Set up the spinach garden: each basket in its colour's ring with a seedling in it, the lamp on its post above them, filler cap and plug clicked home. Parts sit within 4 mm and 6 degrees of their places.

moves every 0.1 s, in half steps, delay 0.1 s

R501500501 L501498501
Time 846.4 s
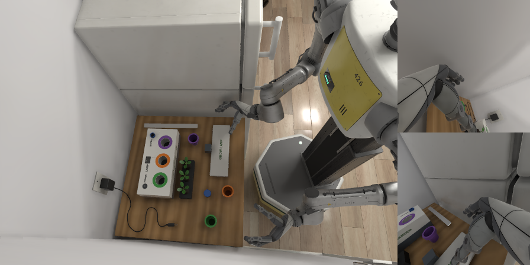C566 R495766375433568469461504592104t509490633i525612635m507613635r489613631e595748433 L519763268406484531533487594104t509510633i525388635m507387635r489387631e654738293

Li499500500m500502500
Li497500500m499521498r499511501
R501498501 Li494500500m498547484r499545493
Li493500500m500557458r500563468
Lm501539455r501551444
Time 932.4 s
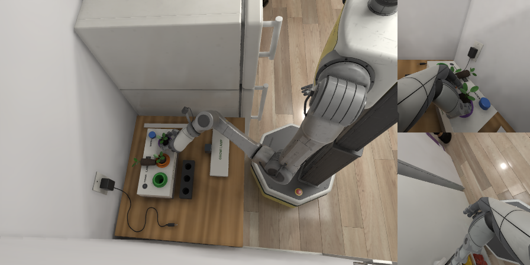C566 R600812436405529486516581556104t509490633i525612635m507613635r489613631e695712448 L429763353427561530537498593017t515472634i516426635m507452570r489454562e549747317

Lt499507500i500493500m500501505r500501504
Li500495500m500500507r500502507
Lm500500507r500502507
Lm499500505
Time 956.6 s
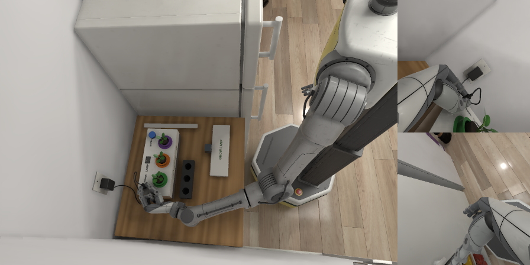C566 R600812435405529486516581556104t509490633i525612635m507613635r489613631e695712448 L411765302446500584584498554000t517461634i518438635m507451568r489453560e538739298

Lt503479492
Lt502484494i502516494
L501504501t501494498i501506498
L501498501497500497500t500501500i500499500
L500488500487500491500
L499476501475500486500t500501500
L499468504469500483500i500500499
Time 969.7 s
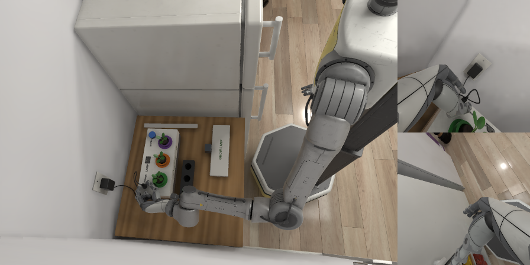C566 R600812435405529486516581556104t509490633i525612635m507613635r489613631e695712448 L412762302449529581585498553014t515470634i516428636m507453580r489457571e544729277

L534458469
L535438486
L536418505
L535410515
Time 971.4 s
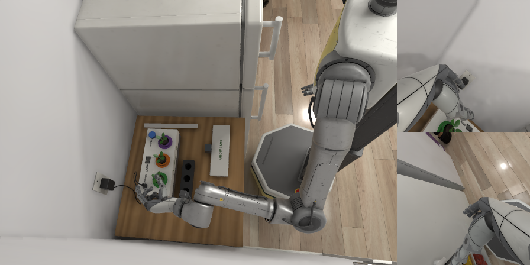C566 R600812435405529486516581556104t509490633i525612635m507613635r489613631e695712448 L425733300449529581585498553056t511493636i519402638m505440618r489457571e560731275

Li505490498m502462508
Lm502484500
hold
hold
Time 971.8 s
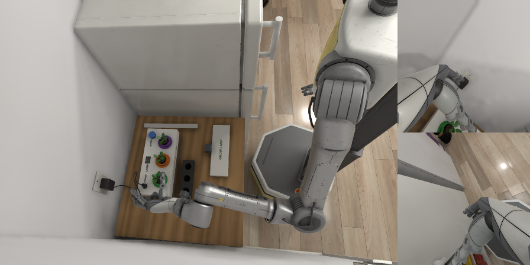C566 R600812435405529486516581556104t509490633i525612635m507613635r489613631e695712448 L425733300449529581585498553104t509509633i525387635m507389636r489457571e560731275

Le496522531
Le490542564
Le481550583
Le476546589
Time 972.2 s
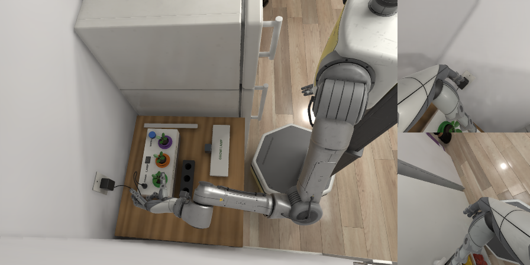C566 R600812435405529486516581556104t509490633i525612635m507613635r489613631e695712448 L425733299449529581584498553104t509510633i525387635m507388635r489457571e559735281

L500498503e469540591
Le475526566
hold
hold
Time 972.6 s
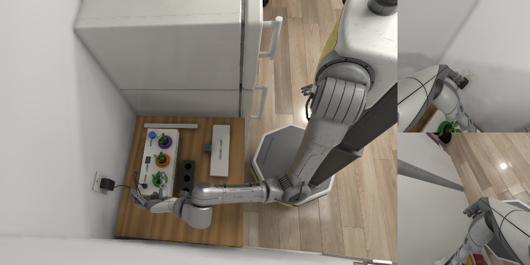C566 R600812435405529486516581556104t509490633i525612635m507613635r489613631e695712448 L425733300450529581585497553104t509510633i525387635m507388635r489457571e553743298

hold
L503484511493510505500t501495501i500503501m500503500
L505472524485522511500t501492501i500507501m500507500
L508474539477532514500t502490500i500509500m500509500
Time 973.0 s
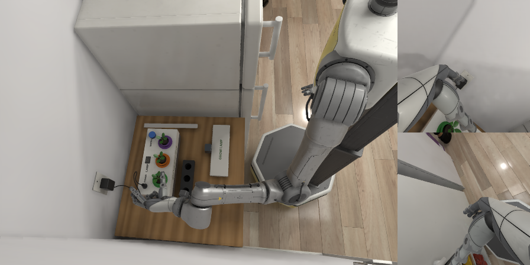C566 R600812435405529486516581556104t509490633i525612635m507613635r489613631e695712448 L425731301453531583587501549101t509506634i525389635m507389635r489457571e553743297

L511486550474538517500t502490500i500510500m500510500
L514498559473542518500t502491500i500509500m500510500
L516506563471542517500t501491500i500510500m500511500e482478470
L514510564471540517500t502490500i500510500m500511500
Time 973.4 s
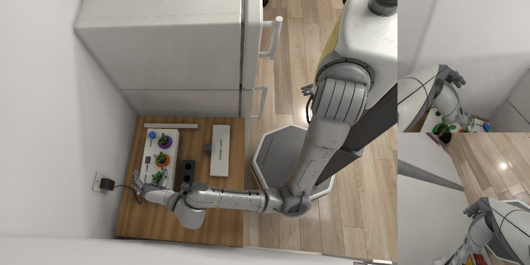C566 R600812435405529486516581556104t509490633i525612635m507613635r489613631e695712448 L428730312471542586596519523075t511494634i525403636m507403635r489457571e551737287

L515514567473540518500t502490500i500509500m500511500
L516518569473542518500t502490500i500510500m500510500
L516520569471542517500t502491500i500510500m500510500
L516522569471540517500t500498500i500505500m500505500
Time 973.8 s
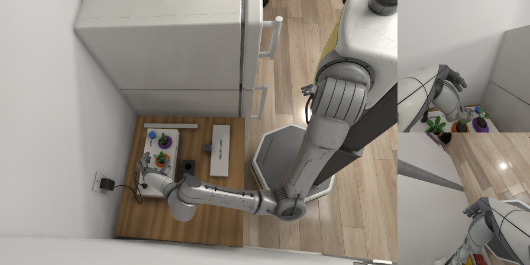C566 R600812435405529486516581556104t509490633i525612635m507613635r489613631e695712448 L432734325489557582594532490049t513481634i525416636m507417635r489457571e547734283

L518524570471540517500t500498500i500505500m500504500
L518526573471540517500t500501500i500502500m500501500
L518526573471540517500t501489498i500507498m500506498r500500499
L519528571471540517500t500499500i500501500m500501500r500499500
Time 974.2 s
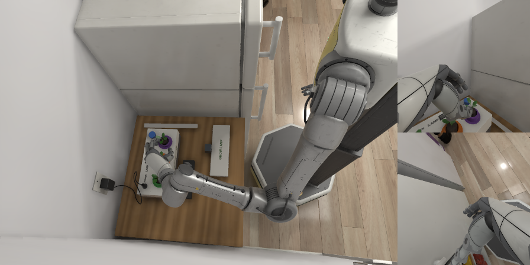C566 R600812435405529486516581556104t509490633i525612635m507613635r489613631e695712448 L436740339503572569582538457041t514479634i525422636m507422635r489457571e539731282

L519530571473540518500t500498500i500501500m500501500r500499500
L519532571473540518500t499503501i500498501m500498501r500500501
L519534571471540517500
L520536570471540517500
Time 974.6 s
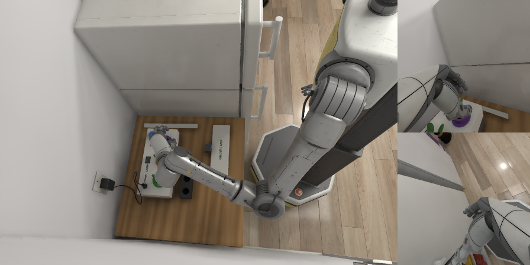C566 R600812435405529486516581556104t509490633i525612635m507613635r489613631e695712448 L439748353510586550560535428037t514476634i525423636m507423635r489456572e531729284

L520538570473540518500e456496530
L520540570473540518500e456498536
L520542570471540517500
L522546568471540517500
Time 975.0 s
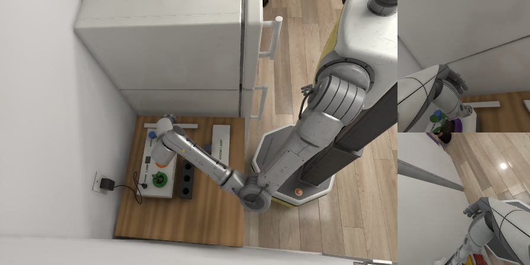C566 R600812435405529486516581556104t509490633i525612635m507613635r489613631e695712448 L443757367511595529532524408038t514477634i525423636m507423635r489456572e521727290

L522550565473540518500
L518552557475536515500
L516550545479530514500
L511540529485522511500
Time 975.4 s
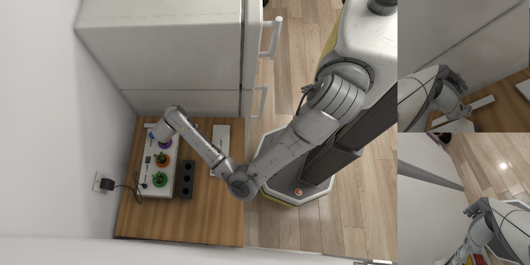C566 R600812436405529486516581556104t509490633i525612635m507613635r489613631e695712448 L446768379505600507504507400038t514477634i525423636m507423635r489456572e513726299

L508530515490514508500
L503516506494506503500
L504506501499502501500
hold
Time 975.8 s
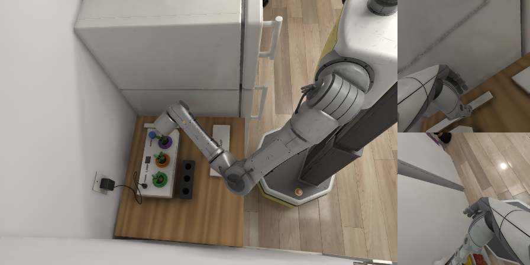C566 R600812436405529486516581556104t509490633i525612635m507613635r489613631e695712448 L447774381501600500495500400038t514477634i525423636m507423635r489456572e510726303

hold
L501498501
hold
L503502500
L504518498499502501500
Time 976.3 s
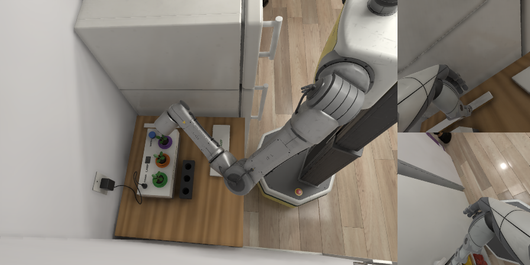C566 R600812436405529486516581556104t509490633i525612635m507613635r489613631e695712448 L447774382501600501495501400038t514477634i525423636m507423635r489456572e511726303

L507536498
L507548498
L507550498
L504544498
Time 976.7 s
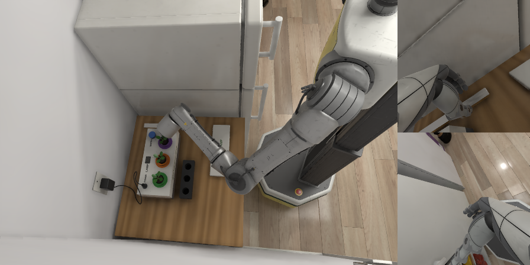C566 R600812436405529486516581556104t509490633i525612635m507613635r489613631e695712448 L448782381500600500494500400038t514477634i525423636m507423635r489456572e512728304

L501532499499500501500
L501518501
L503510500
hold
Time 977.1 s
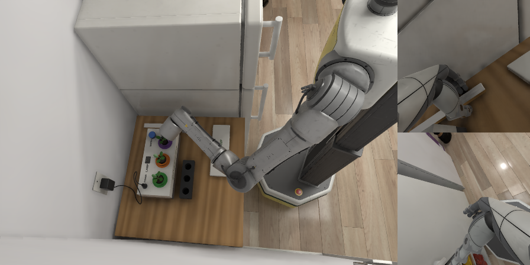C566 R600812436405529486516581556104t509490633i525612635m507613635r489613631e695712448 L448789381500600499494499400038t514477634i525423636m507423635r489456572e513729306

hold
Lt500497500i500503500m500502500
Lt501494500i500507500m500505500
Lt501491500i500510500m500508500
Lt502490500i500507499m500510500
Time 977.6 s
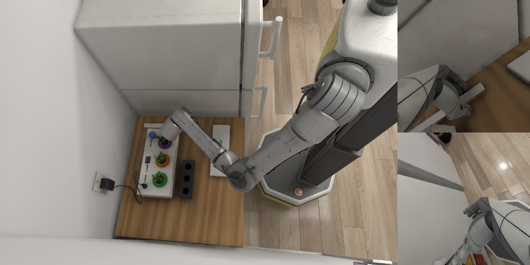C566 R600812436405529486516581556104t509490633i525612635m507613635r489613631e695712448 L448789381500600500494500400033t515474634i525425636m507425635r489456572e513730306

Lt501496500i500507499m500505500
Li500506500
Lt501488496i499507498m500506497r500500498
Lt503473490i498512495m499512494r500500497
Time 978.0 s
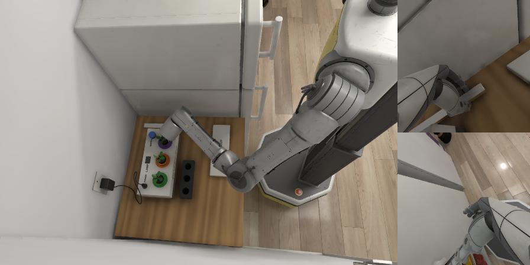C566 R600812436405529486516581556104t509490633i525612635m507613635r489613631e695712448 L448789381500600499494499400020t515468635i526433636m507432636r489456572e513730306

Lt504464484i497517493m499516492r500500497
Lt504466485r500500497
Lt504466485i498518493m500516493r500500497
Lt504467485i498518493r500500497
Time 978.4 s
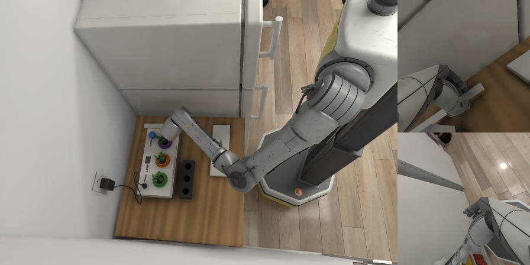C566 R600812436405529486516581556104t509490633i525612635m507613635r489613631e695712448 L448789381500600499494499400016t516465634i525433635m506433635r489456568e513730306

Lt503467485r500500497
Lt504467485r500499497
Lt504467485m498517492r500499497
Lt504467485r500499497
